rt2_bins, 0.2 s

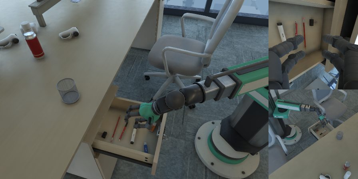R 744 -190 720, 52 -43 -74, 56 -48 67, 35, tips 18 -26 147, 18 26 146, -18 26 146, -18 -26 146. Camera 954 222 1428, -32 -60 -74, -88 48 -1

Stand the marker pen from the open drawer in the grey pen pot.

0 128 128 113 128 128 128 184 128 128 128 128 128 128 128 128 128 128 128 128
